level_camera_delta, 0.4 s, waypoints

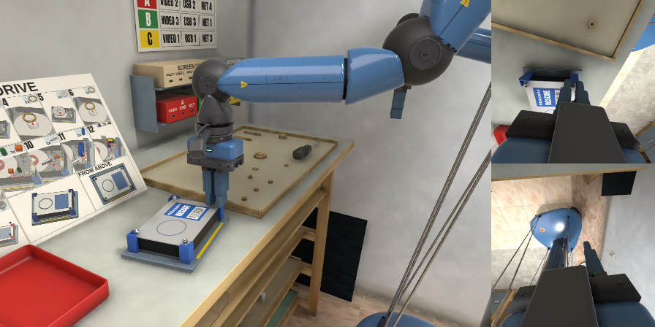R 433 206 963, 0 100 0, 38 0 93, 40. L -52 304 598, 0 100 0, 91 0 -42, 12. Base. Camera 360, 1 36 93, 100 -2 0

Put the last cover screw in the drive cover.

L500500500500500501497 B500500500
